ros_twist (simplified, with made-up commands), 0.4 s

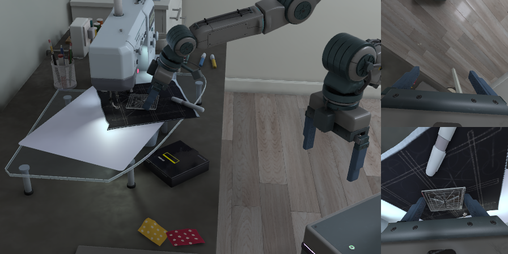R 786 -421 107, 38 -26 -89, 57 82 0, 87. L 724 239 269, 0 0 -100, 0 100 0, 110. Camera 1369 790 821, -44 -73 -52, -86 51 2

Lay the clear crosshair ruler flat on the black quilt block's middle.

right_twist: {linear: {x: -0.001, y: 0.001, z: 0.000}, angular: {x: 0.00, y: 0.00, z: 0.00}}
right_gripper: {position: 0.100}
left_twist: {linear: {x: 0.000, y: 0.000, z: 0.000}, angular: {x: 0.00, y: 0.00, z: 0.00}}
left_gripper: {position: 0.110}
